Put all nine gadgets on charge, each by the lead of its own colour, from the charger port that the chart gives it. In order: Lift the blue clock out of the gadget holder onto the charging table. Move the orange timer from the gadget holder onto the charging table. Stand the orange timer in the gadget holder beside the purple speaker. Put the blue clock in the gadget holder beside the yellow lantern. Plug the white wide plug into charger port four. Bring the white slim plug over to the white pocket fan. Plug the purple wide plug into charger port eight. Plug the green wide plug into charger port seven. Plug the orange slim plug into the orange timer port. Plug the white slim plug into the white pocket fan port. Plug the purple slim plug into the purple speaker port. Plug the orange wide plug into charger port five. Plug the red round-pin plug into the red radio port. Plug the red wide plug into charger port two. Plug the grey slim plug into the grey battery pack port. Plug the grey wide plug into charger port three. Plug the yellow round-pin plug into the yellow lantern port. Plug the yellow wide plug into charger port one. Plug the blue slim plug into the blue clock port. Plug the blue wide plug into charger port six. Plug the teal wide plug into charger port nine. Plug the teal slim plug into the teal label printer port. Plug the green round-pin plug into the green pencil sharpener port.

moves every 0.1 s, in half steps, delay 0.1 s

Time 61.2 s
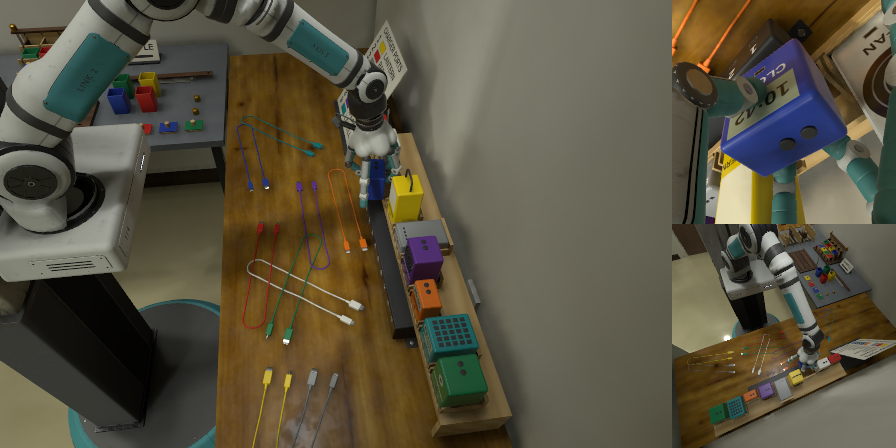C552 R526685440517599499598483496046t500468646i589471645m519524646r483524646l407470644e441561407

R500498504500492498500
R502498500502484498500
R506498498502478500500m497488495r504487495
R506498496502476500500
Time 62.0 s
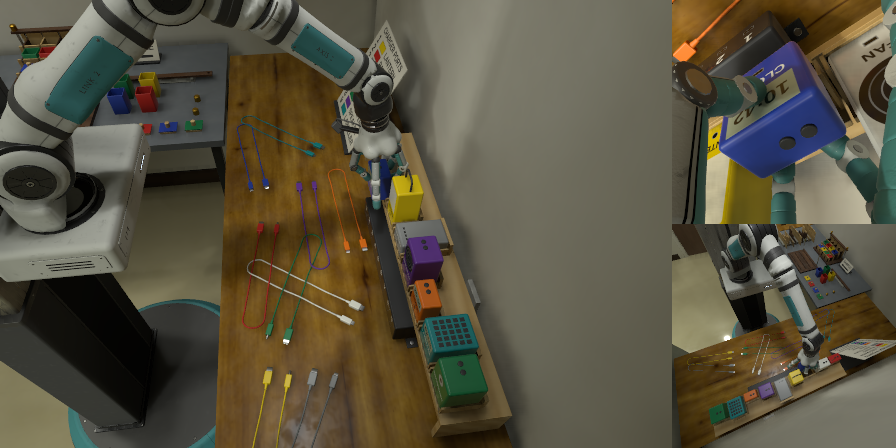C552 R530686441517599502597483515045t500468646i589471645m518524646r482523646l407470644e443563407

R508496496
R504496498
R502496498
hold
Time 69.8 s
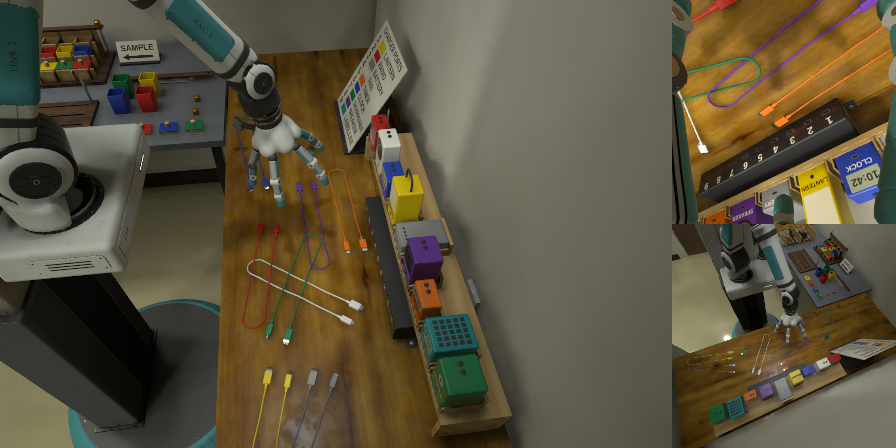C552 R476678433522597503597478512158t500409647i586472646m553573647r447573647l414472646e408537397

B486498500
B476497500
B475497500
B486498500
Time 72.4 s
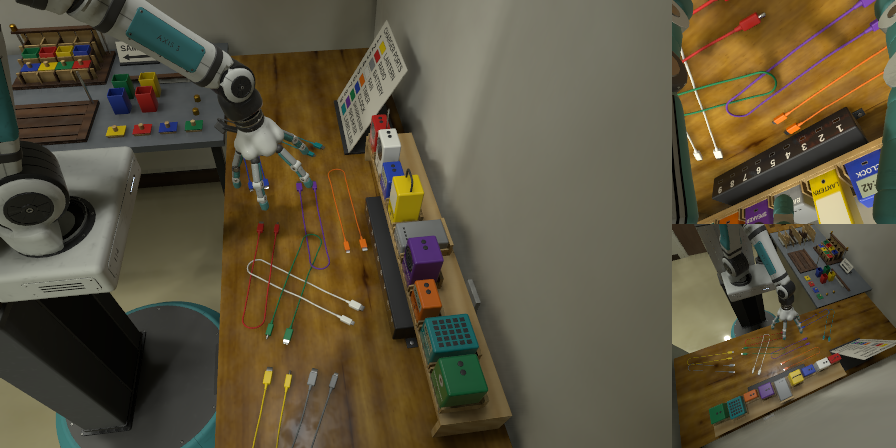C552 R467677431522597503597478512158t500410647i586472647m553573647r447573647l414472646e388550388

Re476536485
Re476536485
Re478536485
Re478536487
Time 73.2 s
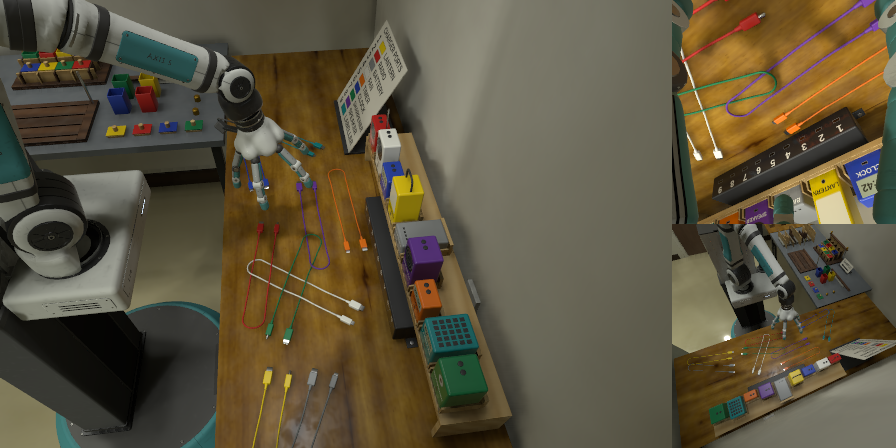C552 R467677431522597503597478513158t500410647i586472647m553573647r447573647l414472646e378566382

Re484540490
Re484540490
Re484540492
Re486540492
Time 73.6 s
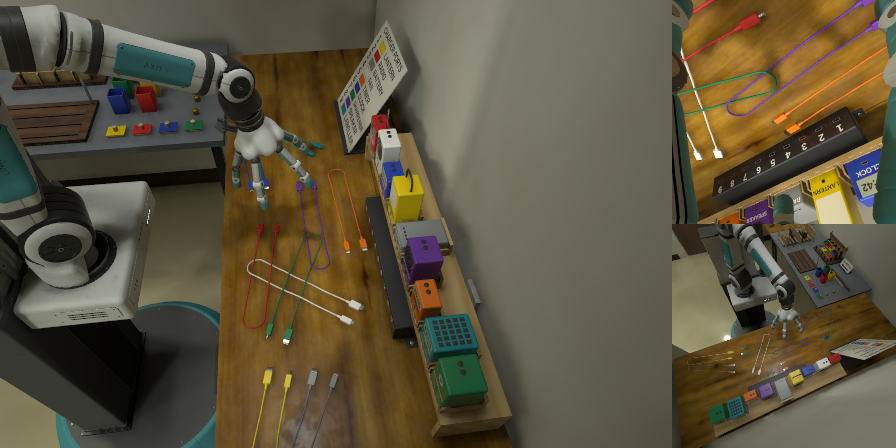C552 R467677431522597503597478513158t500410647i586472647m553573647r447573647l414472646e374575379

Re486540492
R500500498e488540492
Re490538494
Re492530496
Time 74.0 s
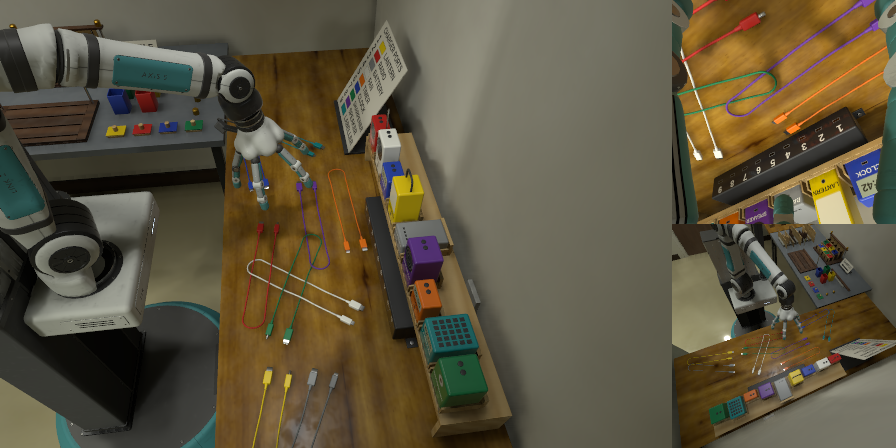C552 R467677431522597503597478513158t500410647i586472647m553573647r447573647l414472646e372584378

R498500498e494524496
Re496520498
Re496516498
R500500498
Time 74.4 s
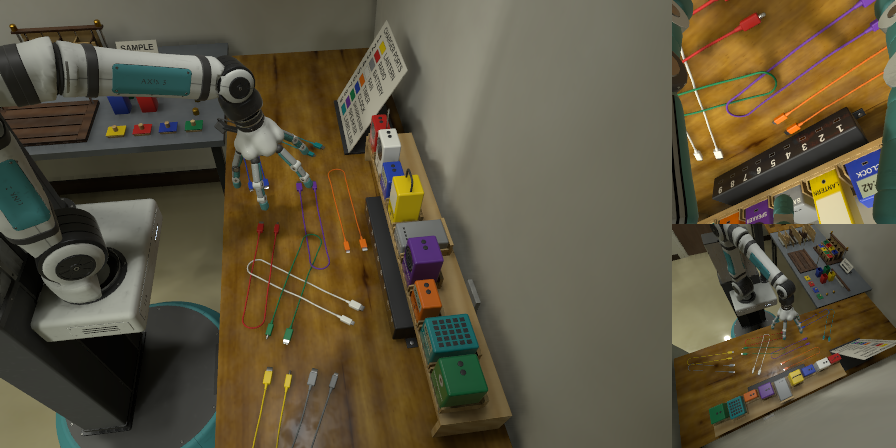C552 R467677431522597503597478512158t500410647i586472647m553573647r447573647l414472646e370588377

Re498508500
hold
hold
hold
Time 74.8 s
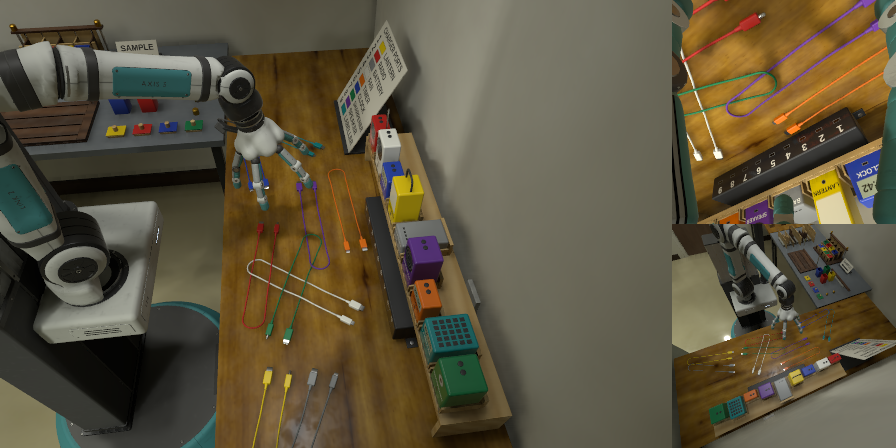C552 R467677431522597503597478513158t500410647i586472647m553573647r447573647l414472646e370589377

hold
B500496500
B498485500
B496471500
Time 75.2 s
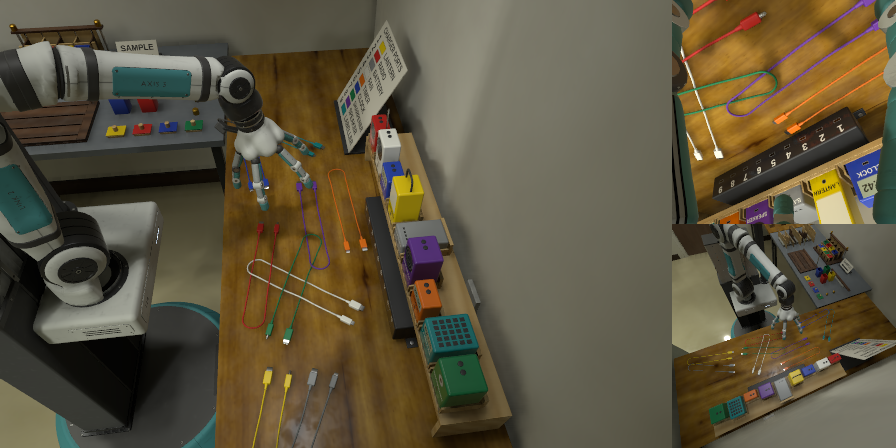C552 R468678429522597502597478513158t500410647i586472647m553573647r447573647l414472646e370589374

B496463501
B496465501
B497477500
hold
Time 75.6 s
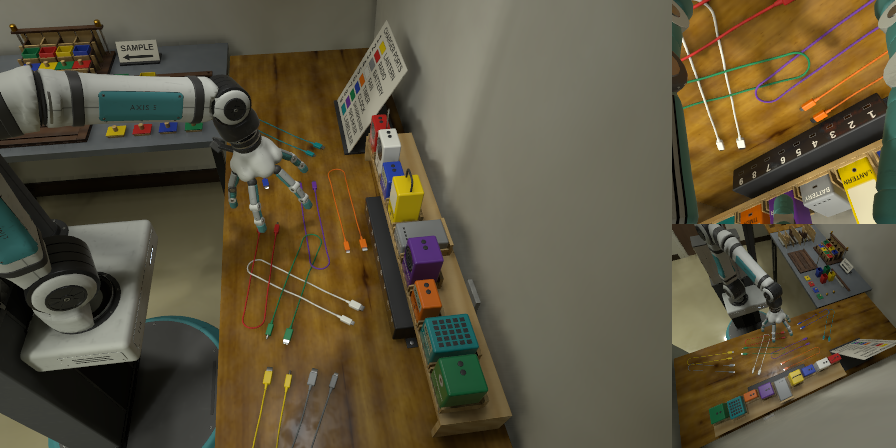C552 R467677413522597503597478513158t500410647i586472647m553573647r447573647l414472646e370589360

hold
hold
hold
hold
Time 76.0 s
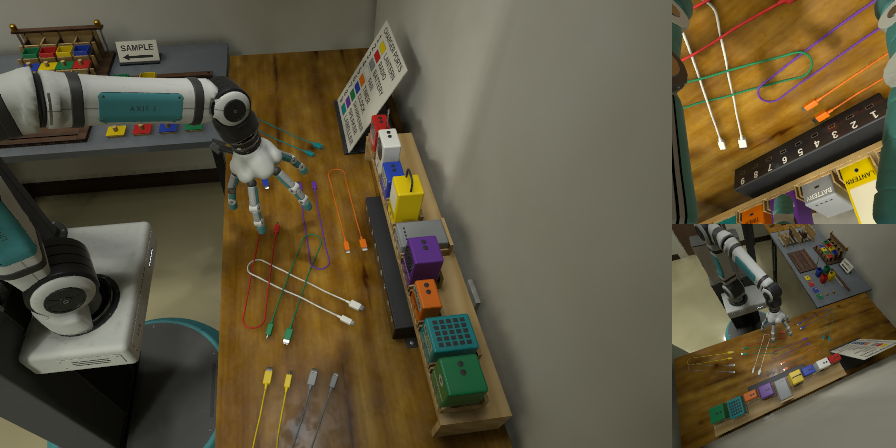C552 R467678415522597503597478513158t500410647i586472647m553573647r447573647l414472646e370589360

hold
hold
R516506482498494502500t500502500i499500500m499499500r501499500l502500500
R535514465494484502500t500505500i495502500m497496500r503496500l505502500
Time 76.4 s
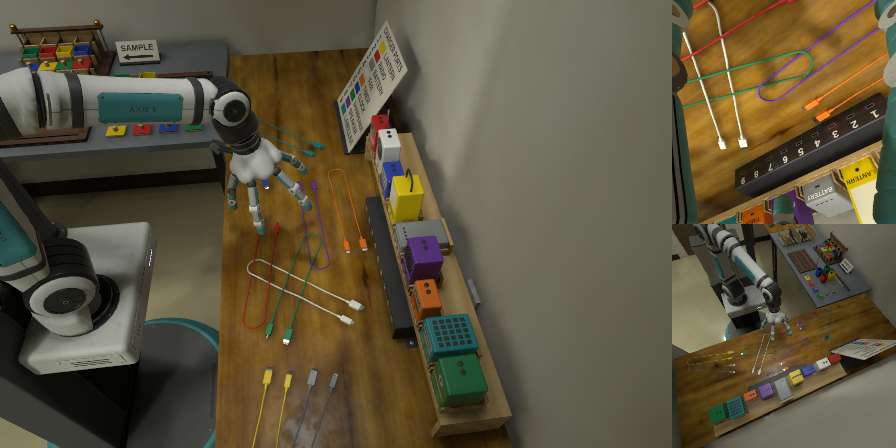C552 R470679412521598502596479516158t500411647i585472647m553572647r448572647l416473647e371589361

R547520453490466506500t500508500i492503500m495493500r505494500l508503500
R551520451486448508500t500510500i491503500m494492500r506492500l509503500
R549520453486438508500t500510500i491503500m494492500r506492500l510503500
R541518459486436508500t500508500i490503500m494492500r506492500l510503500
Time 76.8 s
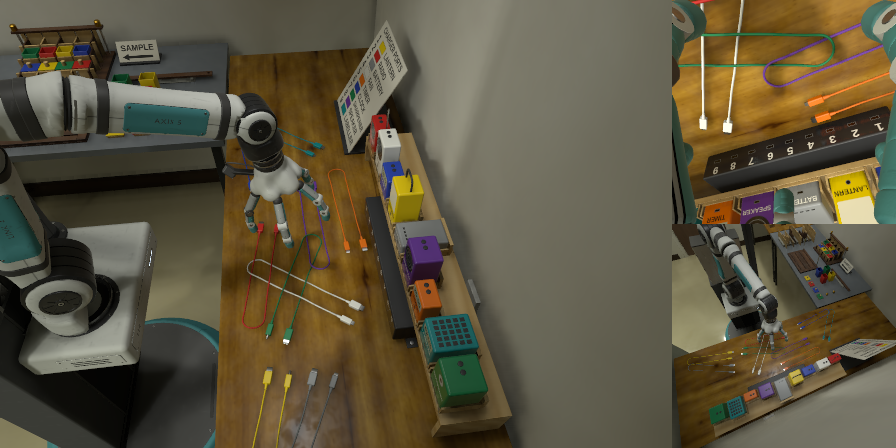C552 R479683403516599500586486549140t500422647i575476647m546563647r454563647l426476647e380590365

R537516463488434508500t500506499i490503499m494492499r506492499l511503500
R537514463490432508500t500505499i490503499m494492499r506491499l511503500
R535514463492430508500t500506500i490503500m494492500r506491500l511503500
R533514467492430506500t500507500i490503500m494492500r506491500l511504500
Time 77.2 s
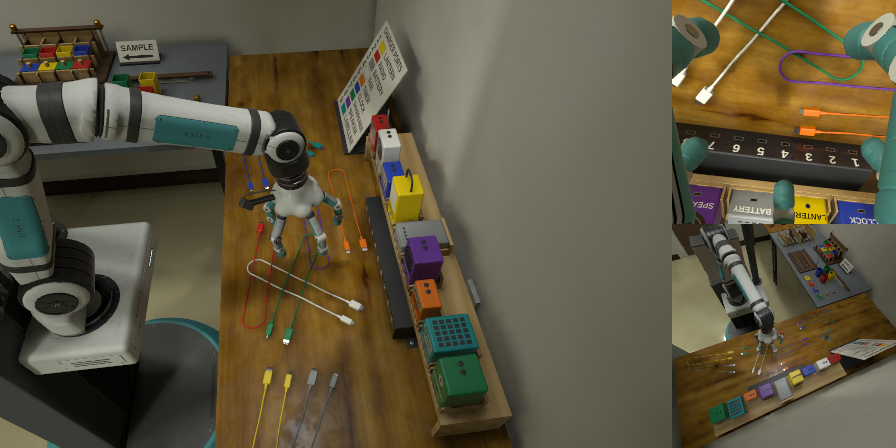C552 R487686396510600499551496586119t500430646i563480646m539553646r461553646l439480647e389591367

R533512467494430506500t500508500i489504500m493491500r507491500l511504500
R533512467496430506500t500508500i489504500m493490500r507491500l511504500
R533514467498430506500t500509500i489504500m493490500r507491500l511504500
R531514467498430506500t500509500i489503500m493490500r507491500l511504500
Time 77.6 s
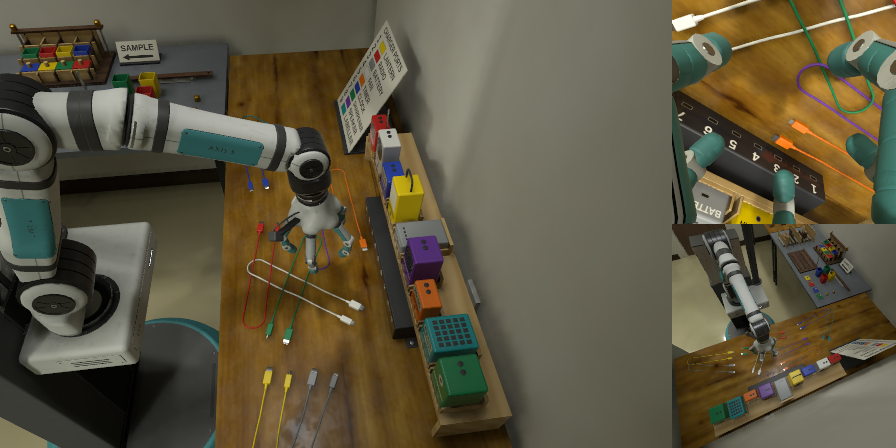C552 R496690388504600500494500600091t500441647i548485647m530541647r470541647l453485647e398593367

R533514465498430504500t500509500i489503500m493491500r507490500l511504500
R533516465500428504500t500509500i489504500m493491500r507490500l511503500
R535520465502428504500t500510500i489504500m493491500r507491500l505501500
R537524463502430504500t500511500i495502500m497496500r503496500l505501500
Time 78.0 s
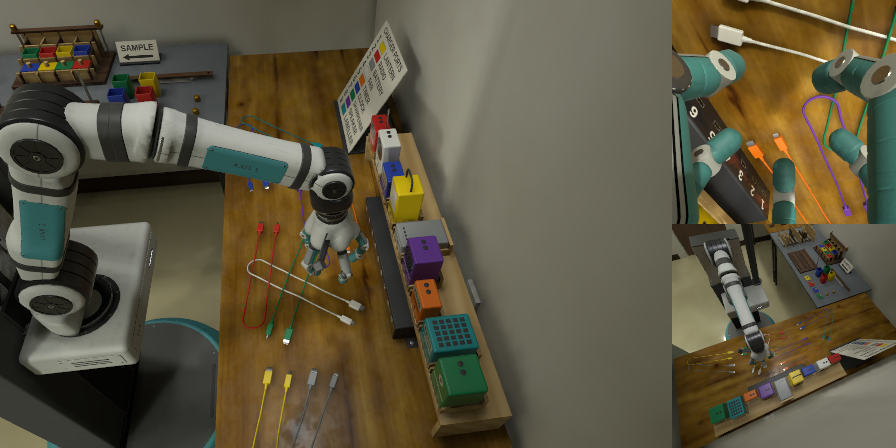C552 R503694382501600502449499586068t500452647i537488647m523532647r477531647l464488647e407597366

R537532463502430504500t500511500i495501500m497496500r503496500l504501500
R535542463504434506500t500511500r501498500
R529548471504450506500t500507498i488504496m492489496r507490496l511504496
R521544479504470504500t500501500i499500500m499499500r500499500l501501500
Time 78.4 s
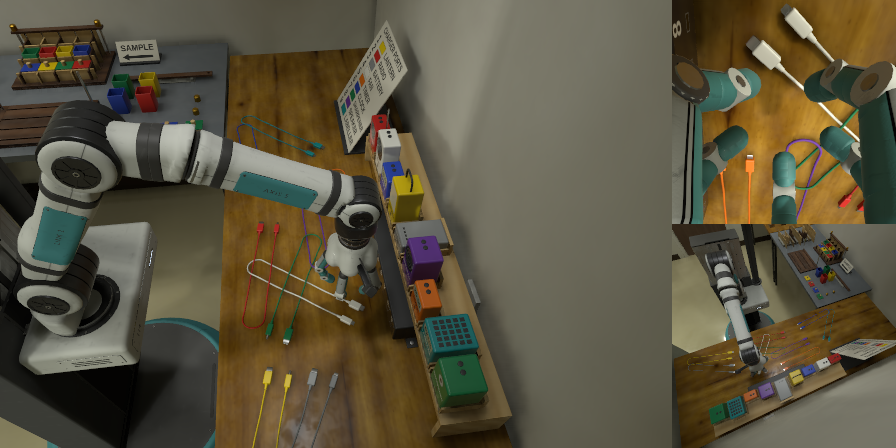C552 R511704374494600503414493551047t500465646i528491645m517524645r482524645l471491645e419603365

R508524488502486500500t500501501
R500506494t500508498i493502497m496494497r505494497l508502497
Rt500502500i502499501m502502501r499502501l498499501
Ri503499501l497499501
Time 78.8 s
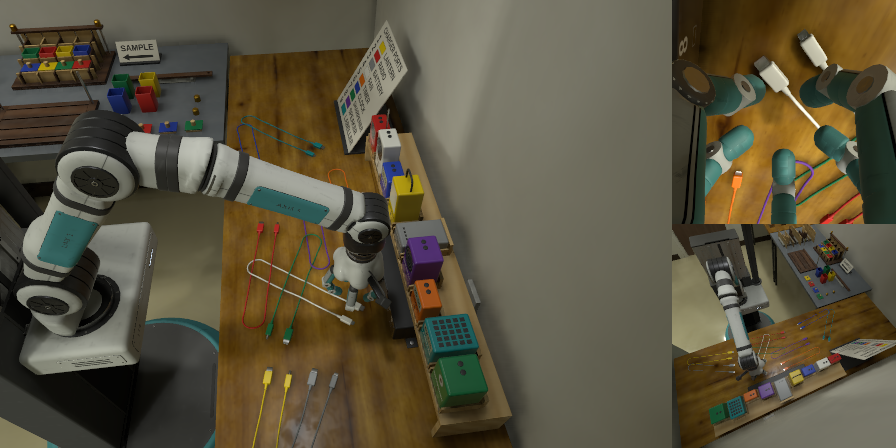C552 R511706373494600504412493548044t500469646i528491645m517524645r483524645l472491645e421604364

Rm504505502
hold
R500498500
R500498502
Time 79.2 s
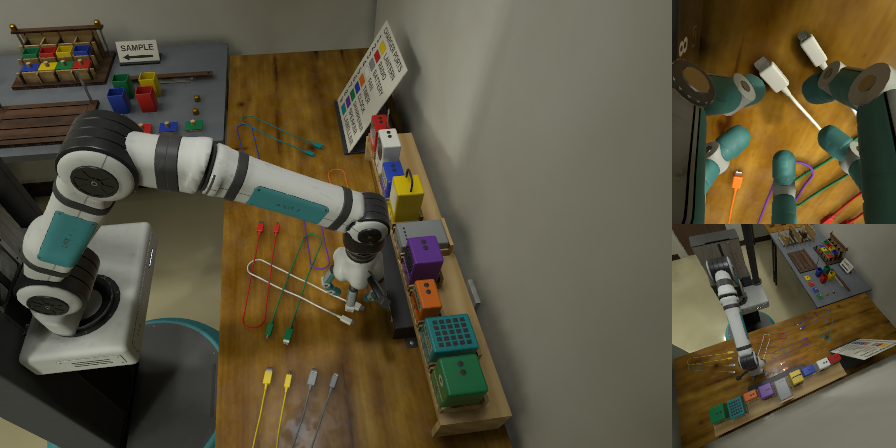C552 R512706373494600504413493548051t500466646i532489646m520527647r480527647l468490647e421604364

hold
hold
hold
R494522502494496496500t500503500i498501500m498498500r501498500l502501500
R490546506488494490500t500506498i491503497m494492497r506492497l509503497
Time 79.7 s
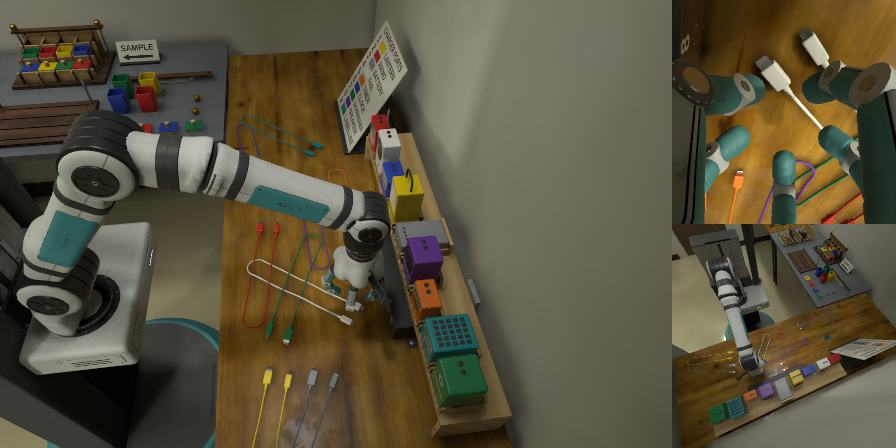C552 R512707373495600503412494548051t500466646i532489646m520527647r480527647l468490647e421604365

R492548506t500501500i499501500m499499500r501499500l501500500
R494536502t500503499i495502498m497495498r504495498l505502498
R498528498t500499501i502499501m502502501r498502501l498499501
R498522498t500499501
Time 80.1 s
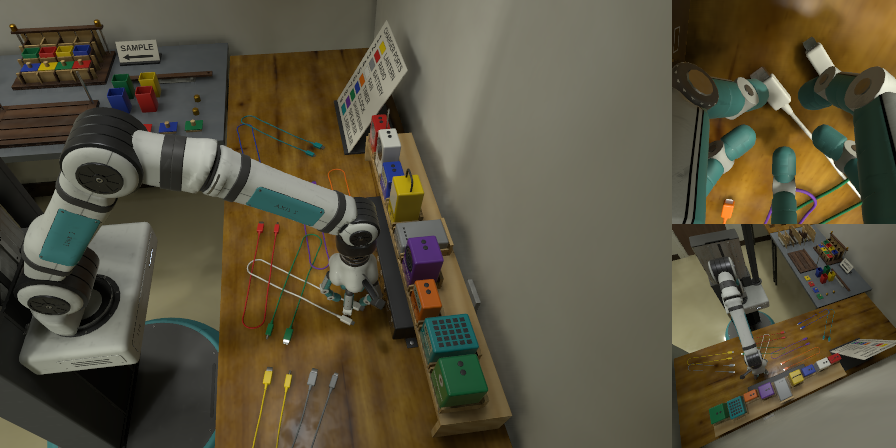C552 R510717374498600498411499546041t500470646i527491645m517523645r484522645l473491645e423605366

R498516498
R498510498
R498508498
R498510500498500500500
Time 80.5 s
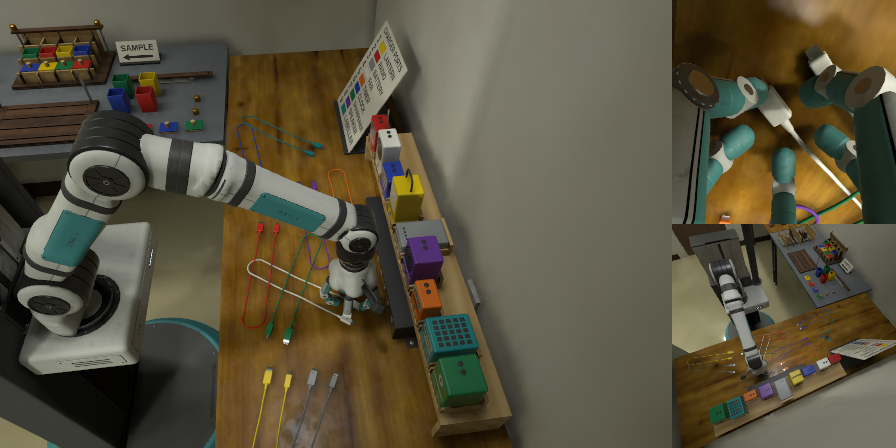C552 R511720374499600498411500546045t500469647i529490646m518525646r482524646l471491646e424606366

R498510500
R496512500
R496512500502500502500
hold
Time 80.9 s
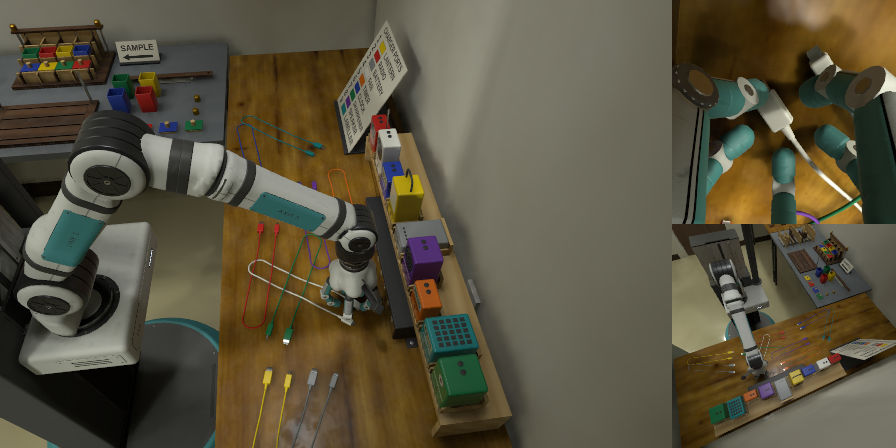C552 R511720374500600497411501546045t500470646i529490646m518525646r482524646l471491646e424606367

hold
Rt500497501i498501500m498498500r502498500l502501500
R494512500500500502500i497501500m497497500r503497500l504501500
Rr503497500
R494510500i497501500m498497500r503496500l504501500
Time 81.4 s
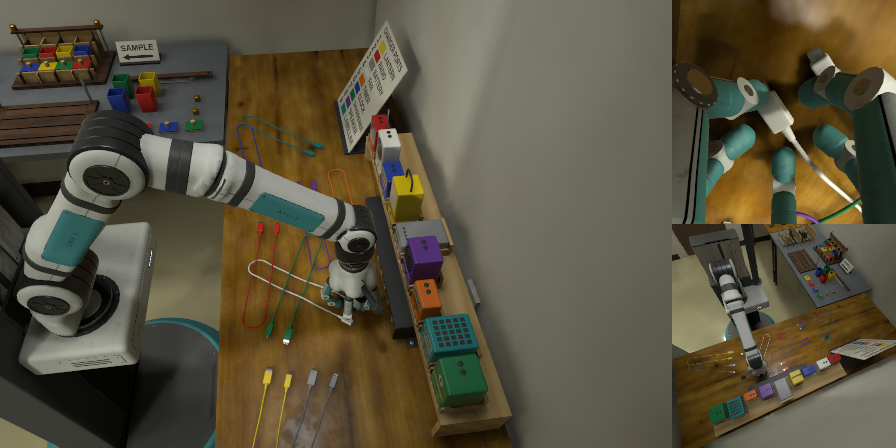C552 R511721374501600497411503546041t500470645i527491646m516523646r484523646l473491646e423606367

Rt500497501i497501500m498497500r502496500l504501500
Ri497501500m498497500r503496500l504501500
R494510500502500502500i497502500m498497500r503496500l504502500
R496510500504500500500t500496502i497502500m498496500r503496500l504502500
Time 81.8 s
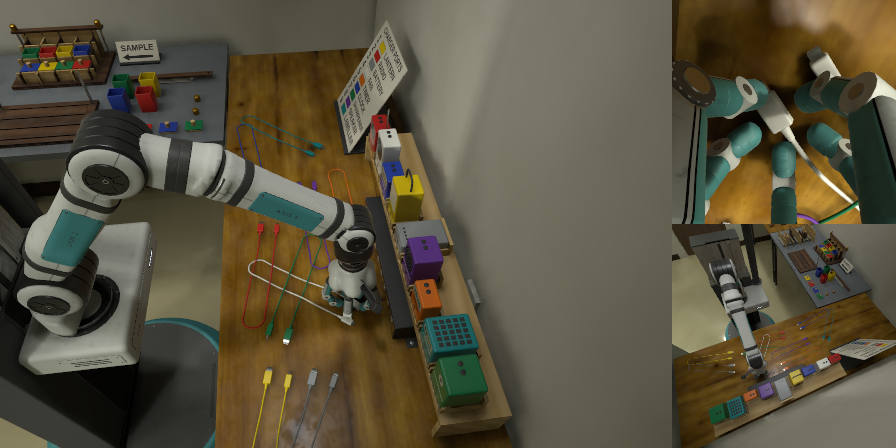C552 R511721374501600497411502546036t500468645i524492646m514520646r487518646l478492646e423606367

R496506498i496501500m498497500l504502500
R496506496502500500500i495501500m497496500r502497500l504501500
Ri493502500r503497500l504501500
Ri496501500m498497500r502497500l504501500
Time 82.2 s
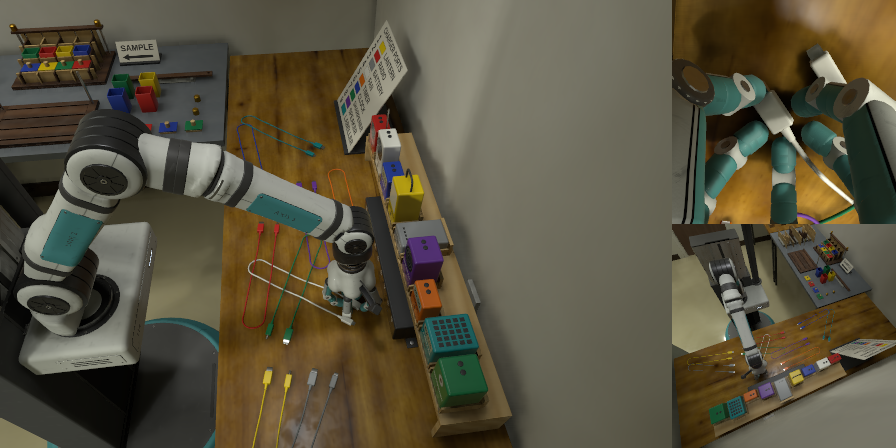C552 R511721374502600499411502546030t500467646i518494646m511515646r490514646l483494646e423605366

R498506498500500500500i496502500m498497500r502497500l504501500
Ri496501500m498497500l504501500
Rm498497500
Rt500501500i498500499m500500499l502500499
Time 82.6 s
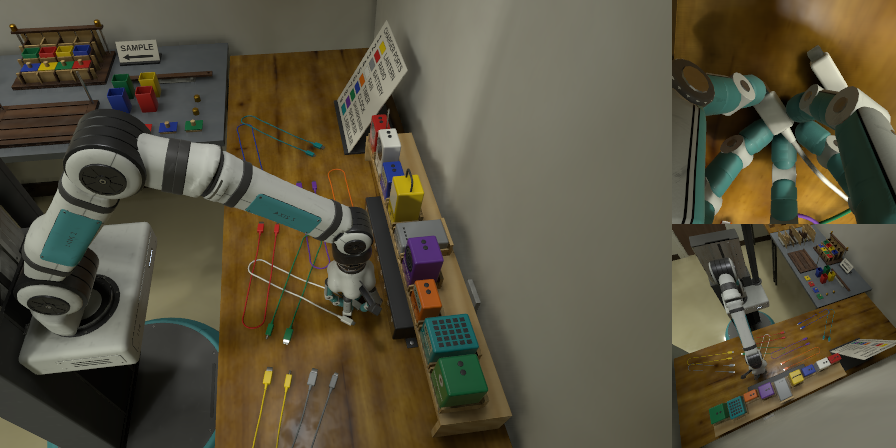C552 R511721374502600499411503546026t500467646i515495647m509513646r492511646l486496647e423605366

Rt500501500
hold
hold
R496498498t500503499i495501497m498497498r503497497l506501497
R496488498t500505498i492502495m496494497r504494496l508502495
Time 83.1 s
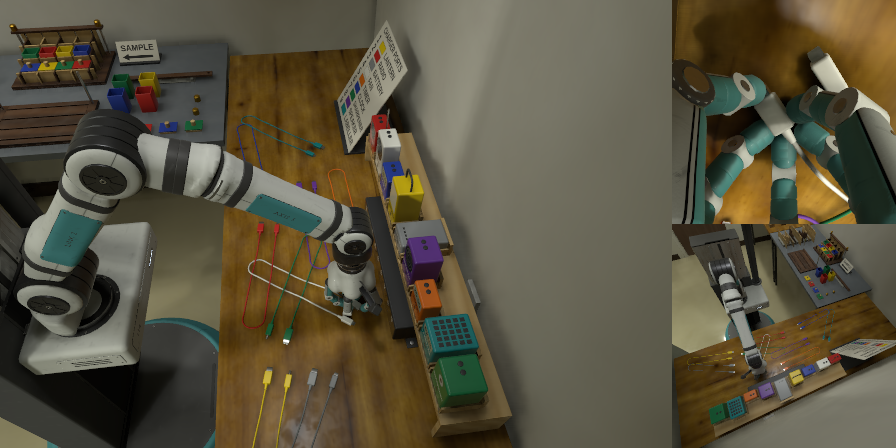C552 R511721374502600499411503546025t500467646i515496646m509513645r492511646l486496646e423605366

R496480498t500506498i491502495m496494497r504494496l509502495
R498476500i492502496l508502496
R500478500
R500480498
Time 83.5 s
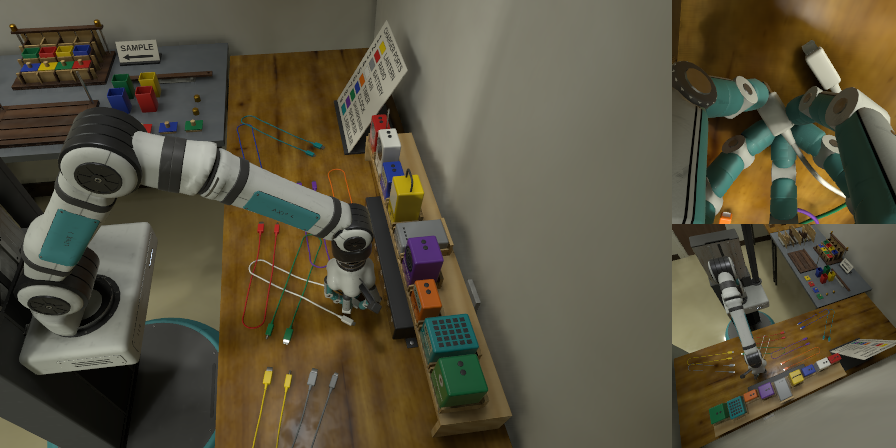C552 R510717374502600499411502546019t500471645i515496646m507509644r493508644l487496646e421604366

R498488498i491502496l508503496
hold
Rl509503496
Rr504496498
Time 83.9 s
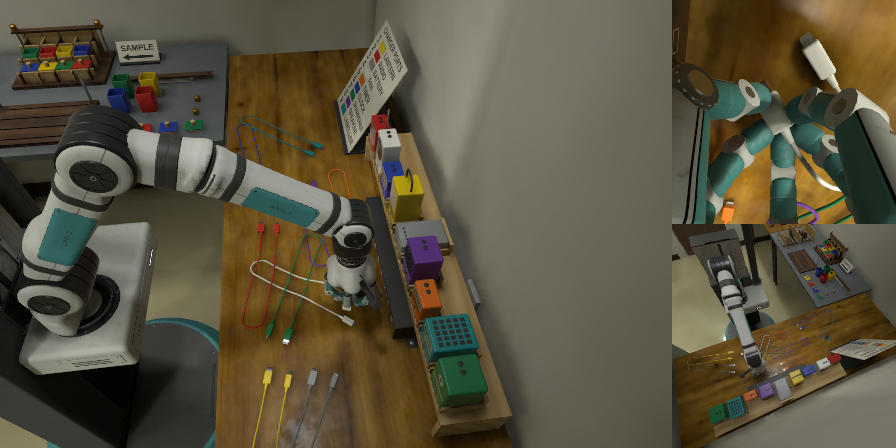C552 R510716374502600499411502546017t500472644i515496646m507509644r493508644l487496646e420604366

Rt500501500i492502496m498498499r503497498l508503496
R498496498t500499501i494502497m498499500r502498499l506502497
Ri495501498m499500501r501499500l505502498
Rt500498501l504501498
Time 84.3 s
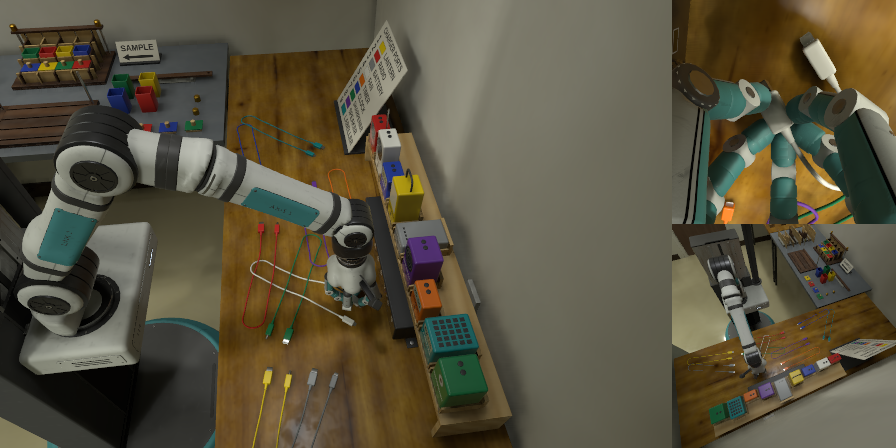C552 R510715374502600499411502546018t500472645i515496646m508509644r494508645l487496647e420603366

R500496498i496501498m499500500r501500500
Rl504501498
Ri496501498
Ri496501499m500501501r500500501l503501499
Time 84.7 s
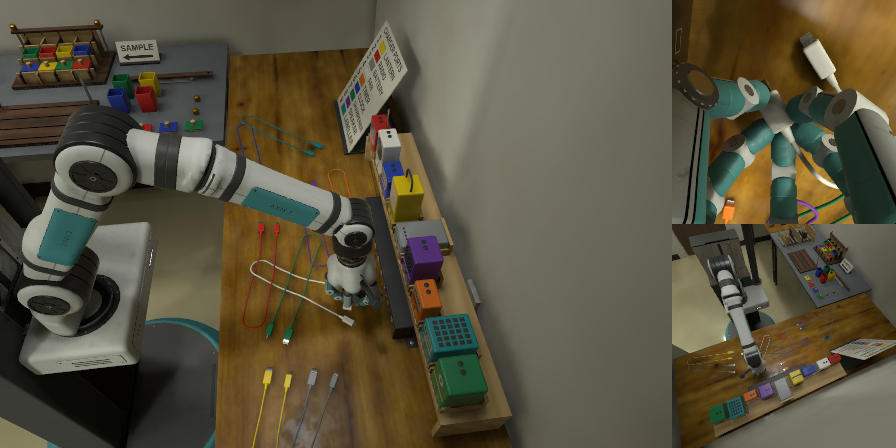C552 R511715374502600499411502546019t500471645i515496647m508510645r493509645l486496647e420603366

hold
R498498500i495501497m499499499r501499499l505502497
Rt500504499i490503495m495494496r505494496l510503495
Rt500506498i488503493m494492495r506492494l512504493
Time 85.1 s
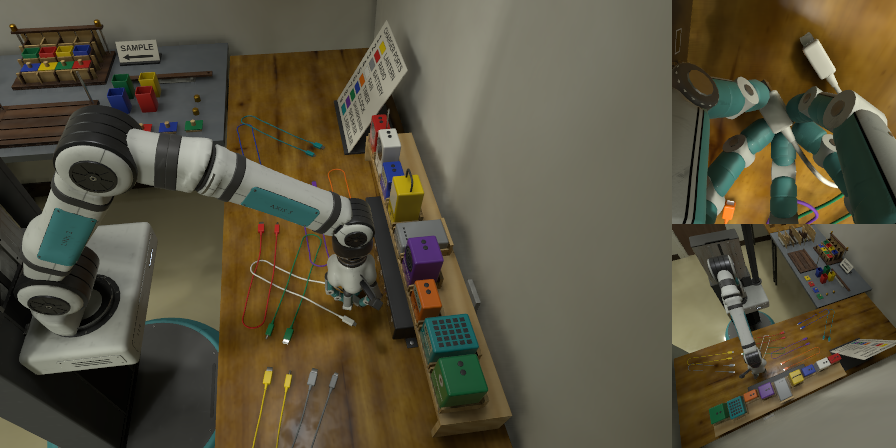C552 R510715374502600499411502546020t500471645i515496647m508510645r493509646l486496647e420603366

R498496498
Rt500504499i487503493l512504493
R498496498
hold
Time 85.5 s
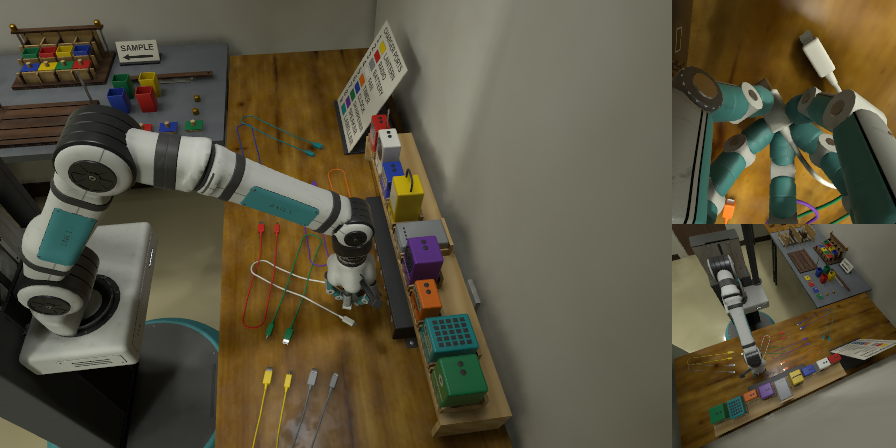C552 R510715374502600499411502546014t500475644i514496647m506508644r494507644l487496647e420603366

Rr506494496
Rl513504493
Ri488504494r505495496l511504494
Rt500501500i490503496m497497499r504497498l509503496
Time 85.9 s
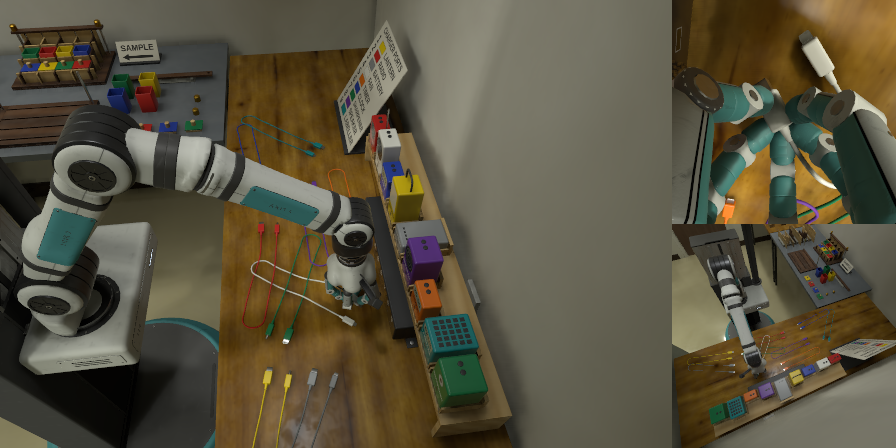C552 R510715374502600499411502546013t500475645i514495647m507507644r494507645l487495647e420603366

R498496498t500499501i492502497m498499500r503498499l508503497
Ri493502497r502499500l507503497
R500496498
Ri493502497m498499499l507502497
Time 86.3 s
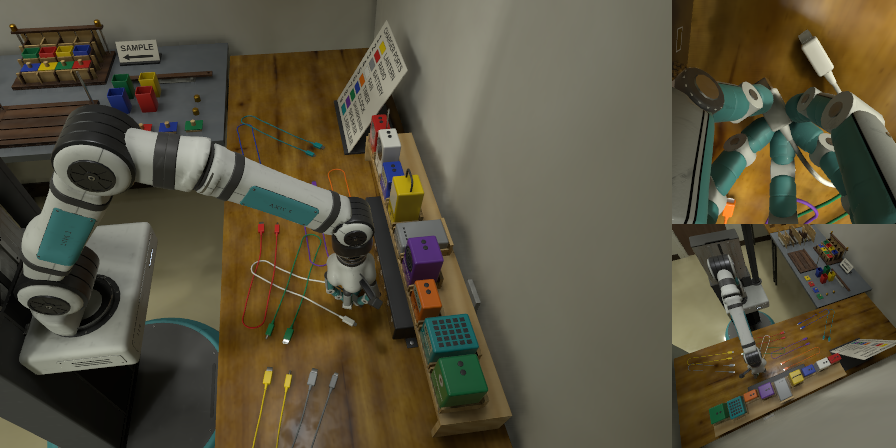C552 R510714374502600499411502546015t500474645i515495648m507508646r493507646l487495648e420603366

R498498500t500499500
Ri494502497r502499499l506502497
Rm499499500
Rt500501500i492502496m498498499r503497498l508503496
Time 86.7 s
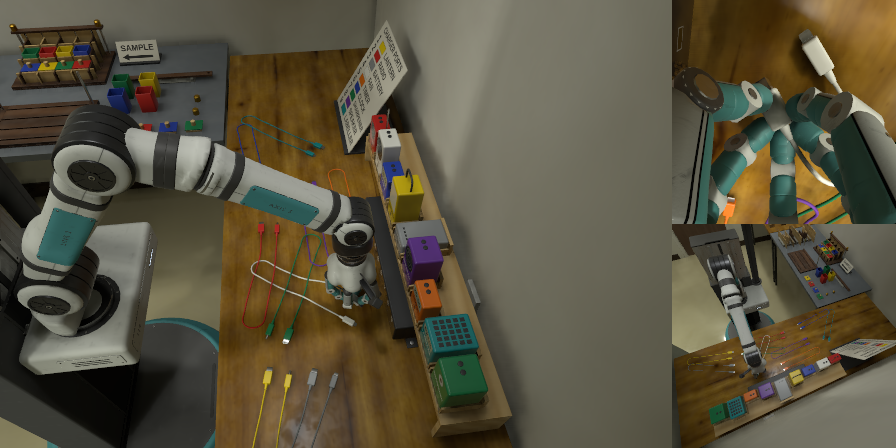C552 R510714374502600499411502546016t500474645i515496648m507509646r493508646l486495648e420603366

R498496498t500504499i487504494m495494496r506493496l512504493
Rt500506498i484505492m493491494r508491494l516505491
R500496498i484505491
R500496498t500505498r507491494
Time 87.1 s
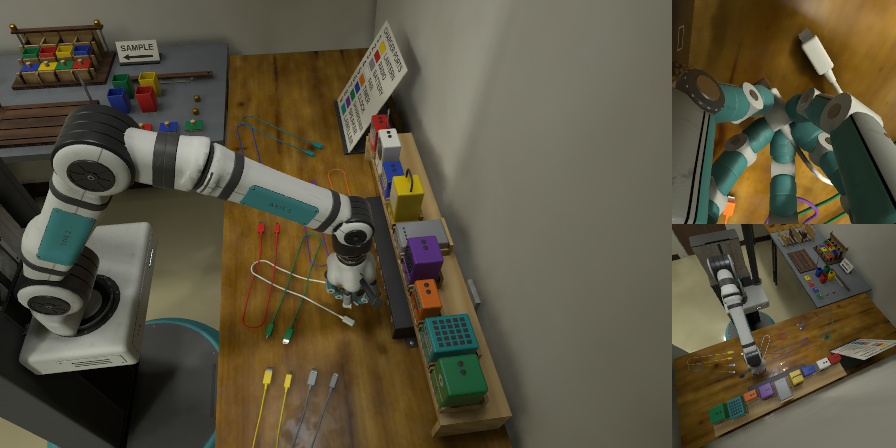C552 R510714374502600499411502546013t500475645i514496648m507507645r495506646l487496648e420603366

Rm493493495
Ri484505491
Rt500506498
hold
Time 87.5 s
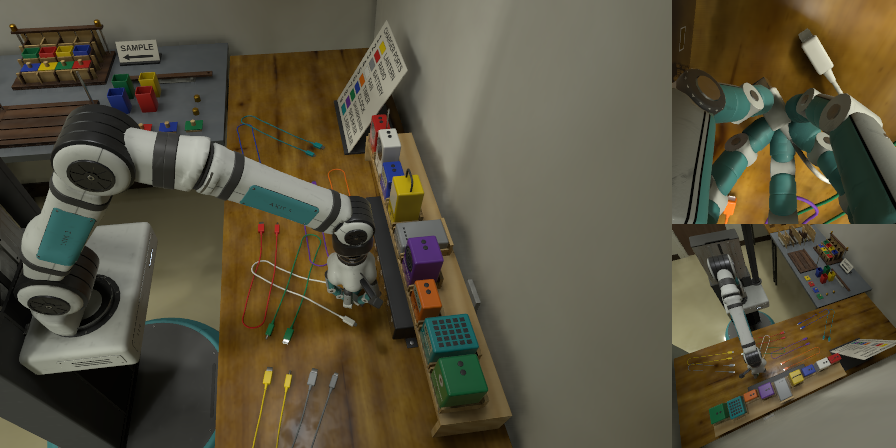C552 R511714374502600499411502546012t500475646i514496648m506507645r494506646l487496648e420603366

hold
Rt500505498i485505492m494494495r507493495l515505492
R498496500t500503499i487504494m495495497r505495496l512504494
Rt500502499i489503495m496497498r504496497l511504495
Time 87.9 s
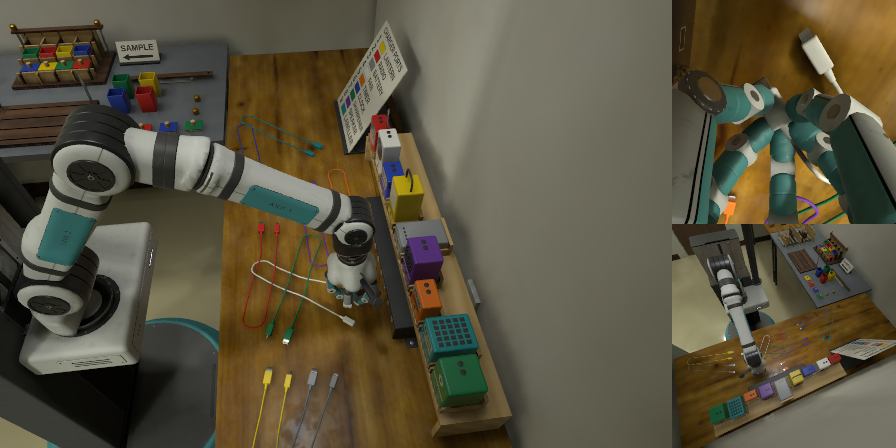C552 R511713374502600499411502546012t500475646i514496649m506507645r495506646l487496648e419603366

R498496498i490503495m497498498r503497498l510503495
Rt500501499i490503495m497498498l509503495
Rt500501500i491503496m497498499r503498499l509503496
Rm498498499l508503496
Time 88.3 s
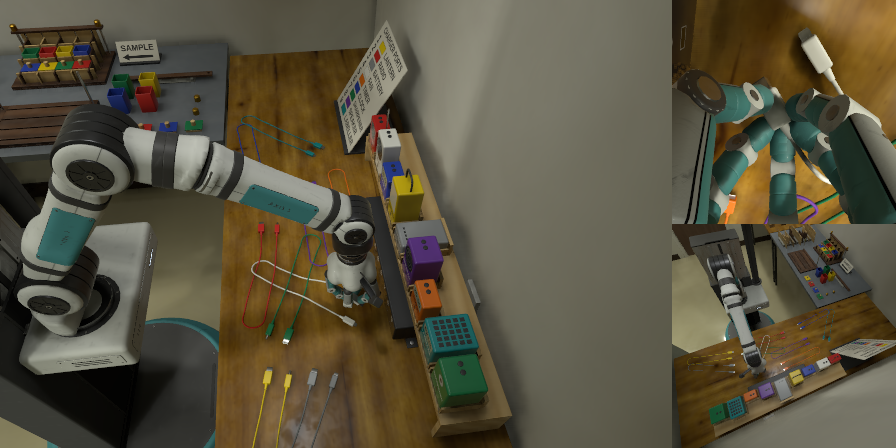C552 R510713374502600499411502546014t500475646i515496649m507508646r494507647l487496649e419603366

Ri492502496
Rl508503496
Rt500502499i490503495m496496497r504496497l510503495
R498496498t500505498i485505492m493492495r507492494l515505492
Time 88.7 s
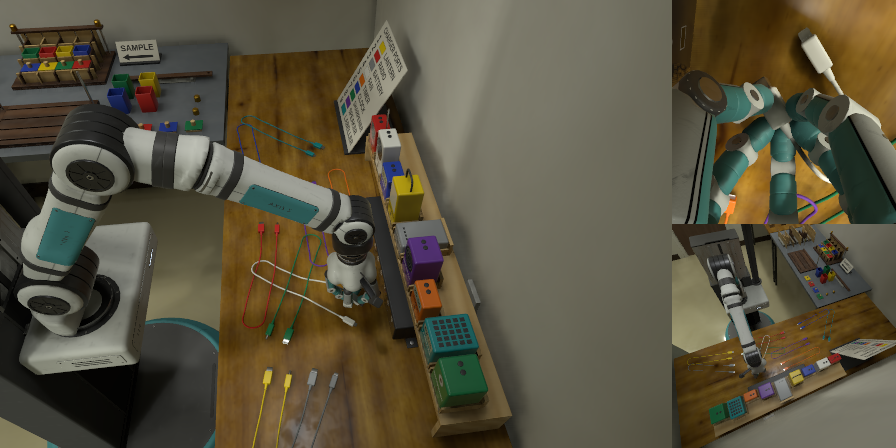C552 R510713374502600499411502546014t500475646i515495649m507508647r494507647l487496649e419603366

Rt500508496i481506489m491489492r509489491l518506489
R498496500r509489492
R500496500l518506489
R500496498l518506490
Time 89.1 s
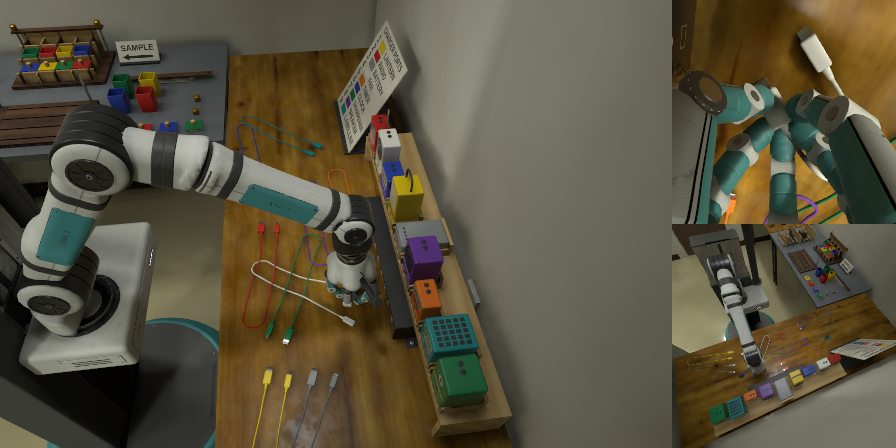C552 R510713374502600499411502546012t500475646i514496649m506506646r495506646l487496649e419603366

hold
hold
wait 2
Rt500506497i484504491m493493495r506492494l515505491
R498496500t500504499i486504493m495495497r505494496l513504493
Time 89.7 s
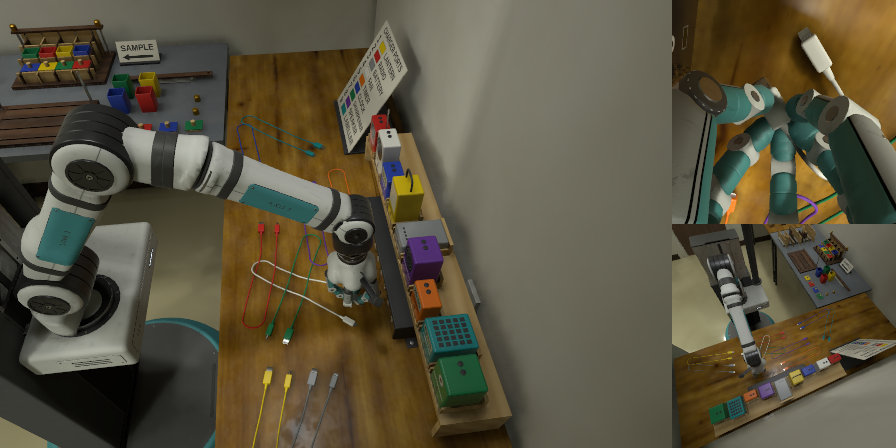C552 R511713374502600499411502546012t500475646i514496649m506506646r495506646l487496649e419603366

Rt500503499i488503494m496497498r504495497l511503494
R498496498t500502499i489503495r504496497l510503495
R498496498m496498498r504496497
Rt500502499i490503495m497498498l509503495
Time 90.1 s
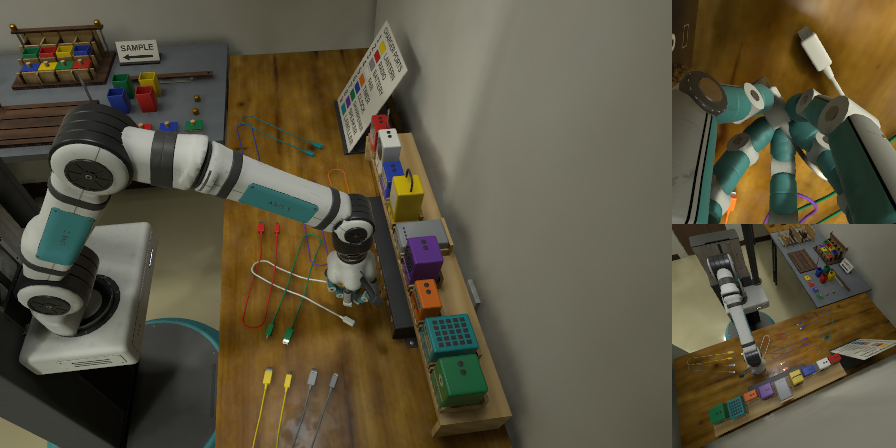C552 R510712374502600499411502546013t500475646i514496649m506507647r494507647l487496649e419603366

Ri491503496r503497498l509503496
Rt500501500m497498499
Rt500502499i489503495m496497498r504495497l510503495
Rt500505498i484505492m493493495r507492494l515505492
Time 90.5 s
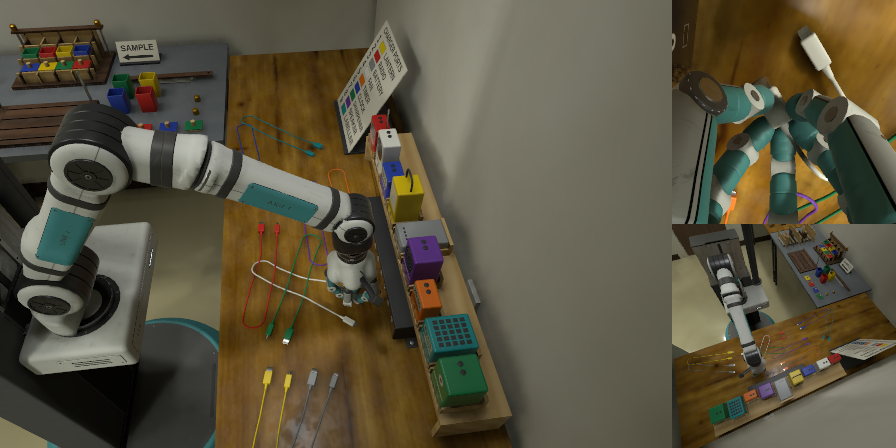C552 R510712374502600499411502546013t500476646i514496650m507507647r494507647l487496650e419603366

R500496498t500508497i480506489m491490492r510488491l519506489
Rm491490492
R498496498l520507488
hold
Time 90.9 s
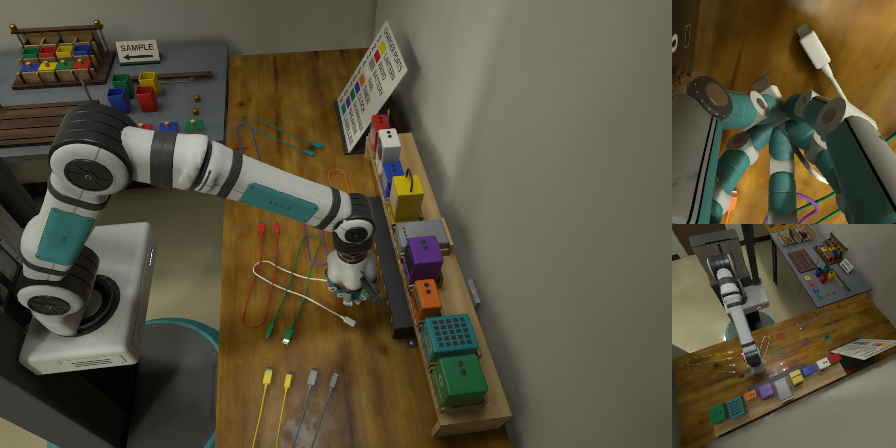C552 R511712374502600499411502546005t500482644i514495650m506504645r495504646l487495650e419603366

Rt500502499i480507488
Rm491492493
hold
hold
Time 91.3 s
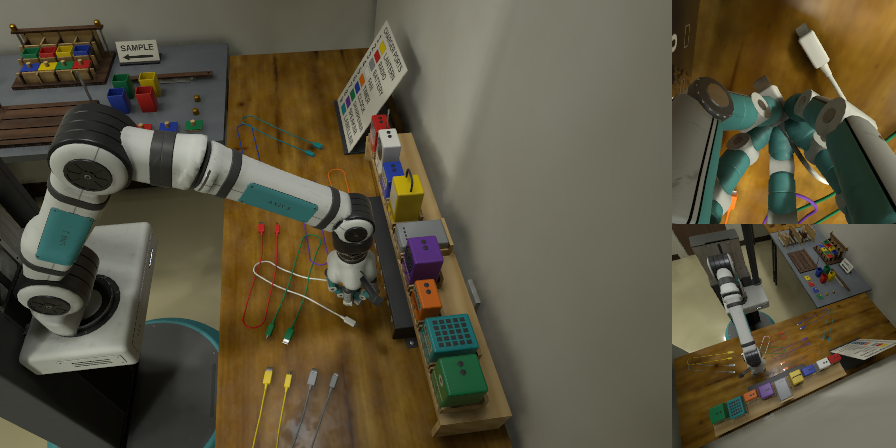C552 R510712374502600499411502546004t500483643i514495650m506504645r495504646l487495650e419603366

hold
hold
R488488508492496494500
R476480515482492486500
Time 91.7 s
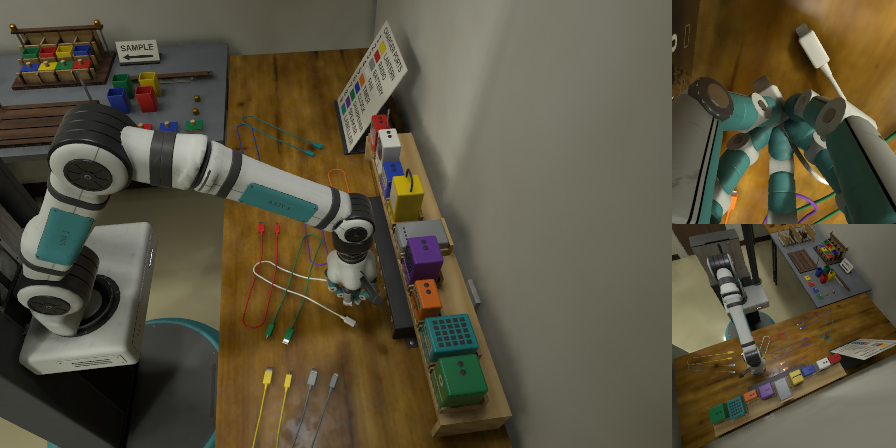C552 R509710375505600494411507544004t500483643i514495650m506504645r495504646l487495650e417602366

R465472521473488477500
R461472525467484471500
R461472529469480465500
R463474529475476463500
